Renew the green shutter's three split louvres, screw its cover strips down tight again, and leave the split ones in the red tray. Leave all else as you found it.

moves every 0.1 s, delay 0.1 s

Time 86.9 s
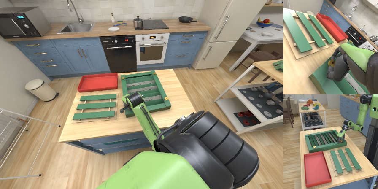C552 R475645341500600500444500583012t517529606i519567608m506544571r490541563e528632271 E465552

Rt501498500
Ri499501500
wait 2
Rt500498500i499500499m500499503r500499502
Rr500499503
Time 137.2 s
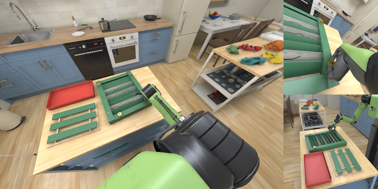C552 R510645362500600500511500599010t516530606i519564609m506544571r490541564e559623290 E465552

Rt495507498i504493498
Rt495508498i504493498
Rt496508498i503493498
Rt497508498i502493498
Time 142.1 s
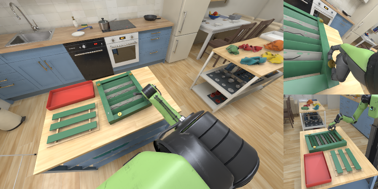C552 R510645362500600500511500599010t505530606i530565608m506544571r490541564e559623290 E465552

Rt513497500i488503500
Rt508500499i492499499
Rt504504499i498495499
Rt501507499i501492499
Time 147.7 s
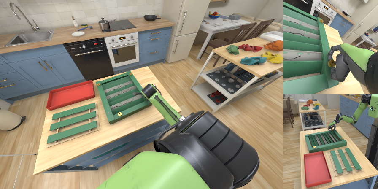C552 R510645362500600500511500599007t504531606i531562608m506544571r490541564e559623290 E465552

Rt506497500i495505500
Rt512496500i489505500
Rt514497500i488504500
Rt510499499i492500499
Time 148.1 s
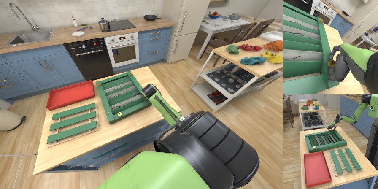C552 R510645362500600500511500599015t515527607i521569609m506544571r490541564e559623290 E465552

Rt505503499i497496499
Rt501506499i500492499
Rt500507499i501492499
Rt498505499
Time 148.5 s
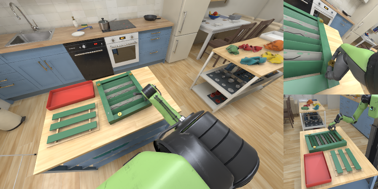C552 R510645362500600500511500599010t519530606i517565608m506544571r490541564e559623290 E465552

Rt497505498
Rt496505498i502494498
Rt496506498i504494498
Rt495506498i505493497
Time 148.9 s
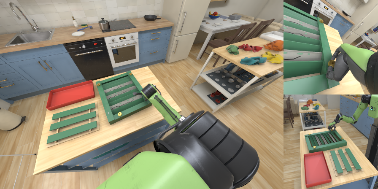C552 R510645362500600500511500599010t516530606i519564609m506544571r490541564e559623290 E465552

Rt495507498i505493497
Rt496508498i504493498
Rt496508498i502493498
Rt498508498
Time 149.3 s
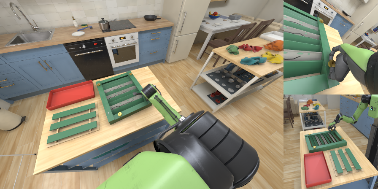C552 R510645362500600500511500599006t508532606i527561608m506544571r490541564e559623290 E465552

Rt499505499i500497499
Rt498500500i503501500
Rt496497500i503504500
Rt498497500i502504500
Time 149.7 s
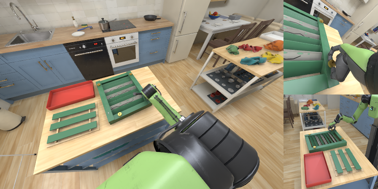C552 R510645362500600500511500599006t505532606i530562608m506544571r490541564e559623290 E465552

Rt504496500i497505500
Rt510496500i492505500
Rt513497500i489504500
Rt499500500i501500500
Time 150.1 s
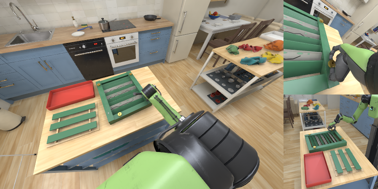C552 R510645362500600500511500599014t513527607i523568608m506544571r490541564e559623290 E465552

Rt500499500i499500500m500500502r500500501
Rt503497500i496501500m500499503r500499502
hold
Rt505505500i496495499
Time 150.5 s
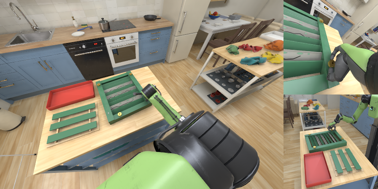C552 R510645362500600500511500599017t516525607i519569608m506544574r490540566e559623290 E465552

Rt501505500
Ri499494500
Rt500498499i500499499
Rt500501498i500497498m500500499r500500499
Ri501496498m500500497r500500497
Rt500503499
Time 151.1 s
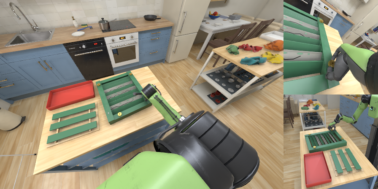C552 R510645362500600500511500599011t517528606i518565608m506543573r490540565e559623290 E465552

Ri501496499m500500497r500500497
Rt500503500m500500497r500500497
Ri500495498m500500497
Rm500500497r500500497
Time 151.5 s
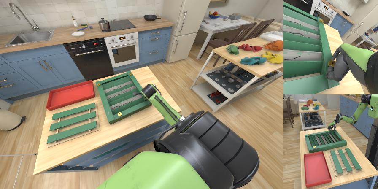C552 R510645362500600500511500599010t517529606i518565608m506544569r490540561e559623290 E465552

Rm500500497r500501497
hold
Rm500501498
Rm500501498r500501499
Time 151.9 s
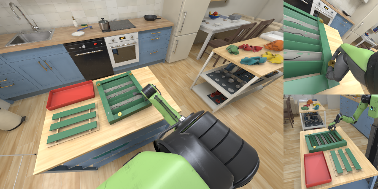C552 R510645362500600500511500599011t517529606i518564608m506544565r490541558e559623290 E465552

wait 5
Ri500498499m500500501r500500501
Rt500498500i500504500m500500502r500500502
Rt500497500i500505500m500500503r500499503
Rm500500503
Rr500499502
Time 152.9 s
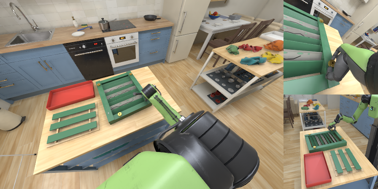C552 R510645362500600500511500599015t517527606i517569608m506544567r490541560e559623290 E465552

Rm500500502r500500502
Rt500501500i500499500m500500502
Rt500502499i500497499
Rt500505499i500493499r500500501
Rt500507499i501491499m500500501
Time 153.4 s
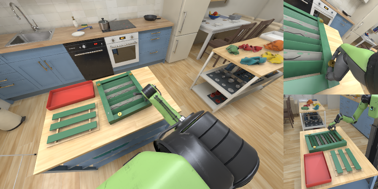C552 R510645362500600500510500599012t517528606i517566607m506544570r490541562e559623290 E465552

Rt499506499i501493499r500500501
Ri502494498
Rt498505499i503494498
Rt497506499i504494498
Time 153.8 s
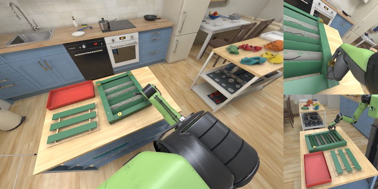C552 R510645362500600500511500599010t516530606i519564608m506544570r490541563e559623290 E465552

Rt496506498i504494498m500500501
Rt496507498i504493498
Rt496507498i503493498r500500501
Rt497508499i502493498
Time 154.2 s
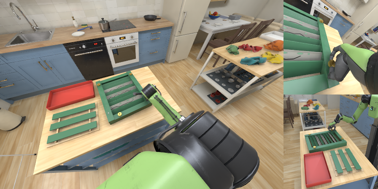C552 R510645362500600500511500599007t510531606i526562608m506544571r490541563e559623290 E465552

hold
Rt497501500i502499500
Rt496498500i503502500
Rt496497500i503503500
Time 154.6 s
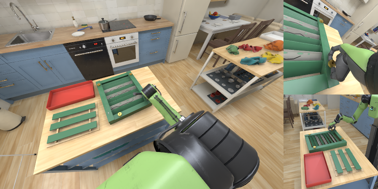C552 R510645362500600500511500599006t505532607i529561608m506544571r490541564e559623290 E465552

Rt500497500i500505500
Rt507496500i495506500
Rt512496500i490505500
Rt512497500i489503500
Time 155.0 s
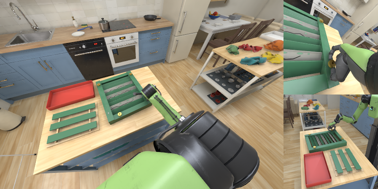C552 R510645362500600500511500599014t510528607i525568608m506544571r490541564e559623290 E465552

Rt508500499i493500499
Rt503503499i497495499
Rt501506498i500492498
Rt499507499i501492499
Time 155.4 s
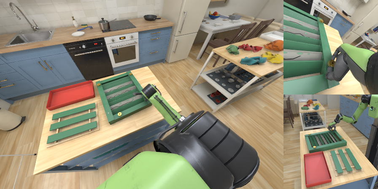C552 R510645362500600500511500599011t517529606i518565607m506544571r490541564e559623290 E465552

hold
Rt498505499
Rt497505498i503494498
Rt496506498i504494498
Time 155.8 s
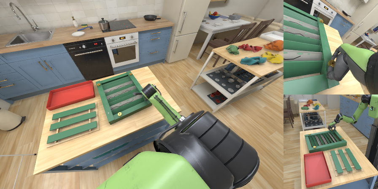C552 R510645362500600500511500599010t515530607i519565608m506544571r490541564e559623290 E465552

Rt496507498i505493497
Rt496507498
Rt497508498i503493498
Rt498508498
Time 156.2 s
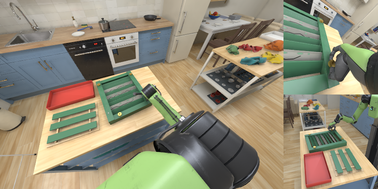C552 R510645362500600500511500599007t509532606i526562608m506544571r490541564e559623290 E465552

Rt497502500i503498500
Rt496500500i503501500
Rt496497500i504503500
Rt498497500i501504500
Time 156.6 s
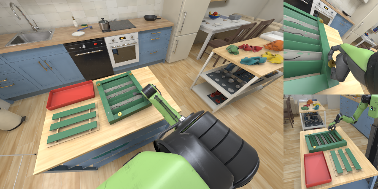C552 R510645362500600500511500599006t504532607i530562608m506544571r490541564e559623290 E465552

Rt504496500i497505500
Rt510496500i491505500
Rt513497500i489504500
Ri491501500
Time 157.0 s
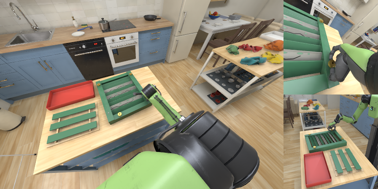C552 R510645362500600500511500599014t513527607i523568608m506544571r490541564e559623290 E465552

Rt505502499i495497499
Rt502505499i499493499
Rt501507498i500492498
Rt499506499
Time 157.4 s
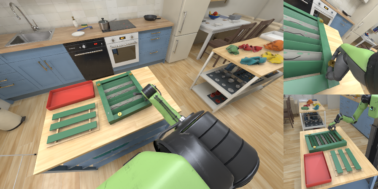C552 R510645362500600500511500599011t517529606i518565608m506544571r490541564e559623290 E465552

Rt498505499i501494498
Rt497505498i503494498
Rt496506498i504494498
Rt496506498i505493498
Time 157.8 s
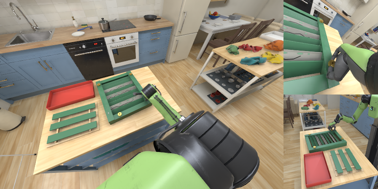C552 R510645362500600500511500599010t514530606i520564608m506544571r490541564e559623290 E465552

Rt496507498i504493498
Rt496508498i503493498
Ri502493498
Rt499508499
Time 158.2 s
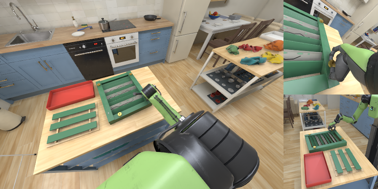C552 R510645362500600500511500599006t507532606i527561608m506544571r490541564e559623290 E465552

Rt497501500i502500500
Rt496498500i503503500
Rt497497500i503504500
Rt501496500i499505500
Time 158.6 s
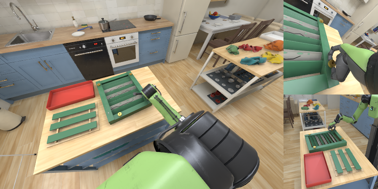C552 R510645362500600500511500599008t503531607i530563608m506544571r490541564e559623290 E465552

Rt508496500i494505500
Rt512496500i489505500
Rt512497500i490503500
Rt507500499i494499499
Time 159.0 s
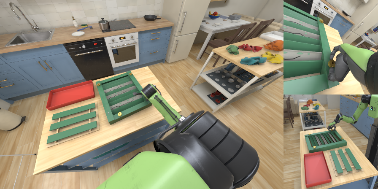C552 R510645362500600500511500599015t515527607i520569608m506544571r490541564e559623290 E465552

Rt503504499i498494499
Rt501507498i500492498
Rt499507499i500493499
Rt498505499i501494499
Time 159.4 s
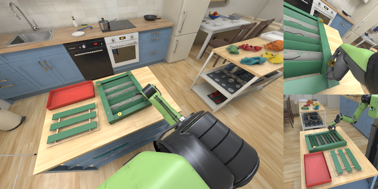C552 R510645362500600500511500599010t518529606i518565608m506544571r490541564e559623290 E465552

Rt497505499i502494498
Rt497505498i504494498
Rt496506498i504493498
Rt496507498i504493498
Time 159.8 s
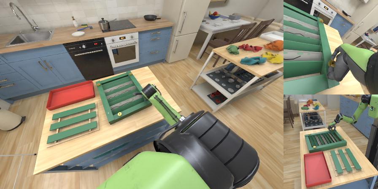C552 R510645362500600500511500599009t513530606i522564608m506544571r490541564e559623290 E465552

Rt496508499i503493498
Rt497508499i502493498
Rt498508498i501493498
Rt497502500i502499500
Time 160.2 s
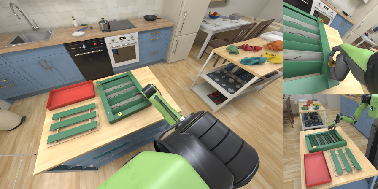C552 R510645362500600500511500599005t507533607i527561608m506544571r490541564e559623290 E465552

Rt496499500i503502500
Rt496497500i503504500
Rt499497499i501504499
Rt505496499i496505499
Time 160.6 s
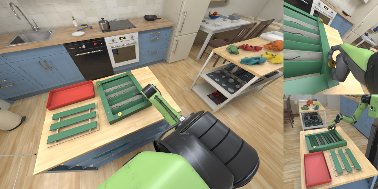C552 R510645362500600500511500599009t503531607i531564608m506544571r490541564e559623290 E465552

Rt511496500i491505500
Rt513497500i489504500
Rt509499500i492501500
Rt504502499i496496499
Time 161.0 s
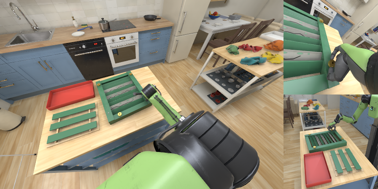C552 R510645362500600500511500599015t516527606i519569608m506544571r490541564e559623290 E465552

Rt501506499i499492499
Rt500507499i500492499
Rt499506499i501494499
Ri502494498
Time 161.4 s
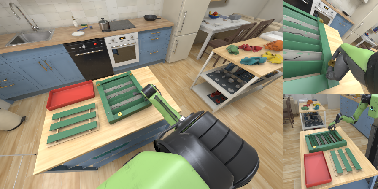C552 R510645362500600500511500599010t517530606i518565608m506544571r490541564e559623290 E465552

Rt497505498i503494498
Rt497506498i504494498
Rt496507498i504493498
Rt496507498i504493498
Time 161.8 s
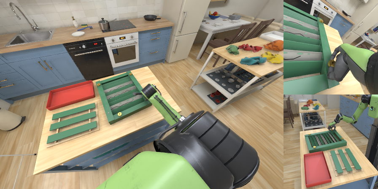C552 R510645362500600500511500599009t512530606i522564608m506544571r490541564e559623290 E465552

Rt496508498i503493498
Ri502493498
Rt499508498
Rt497500500i503500500
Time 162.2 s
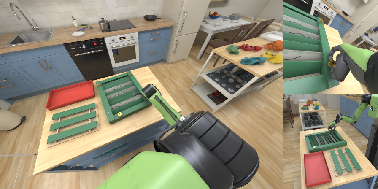C552 R510645362500600500511500599005t506533606i528560608m506544571r490541564e559623290 E465552

Rt496497500i504503500
Ri503504500
Rt503496500i498505500
Rt509496500i492506500
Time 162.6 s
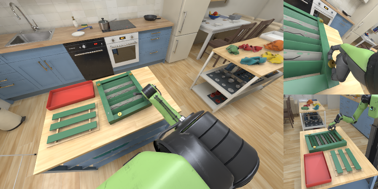C552 R510645362500600500511500599010t504530606i531564608m506544571r490541564e559623290 E465552

Rt512496500i488505500
Rt510498500i490502500
Rt506501499i494498499
Rt503505499i499494499
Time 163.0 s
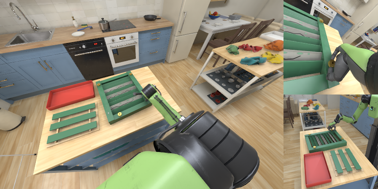C552 R510645362500600500511500599015t517527606i518568608m506544571r490541564e559623290 E465552

Rt501507499i500492499
Rt499506499i501493498
hold
Rt498505499i503494498
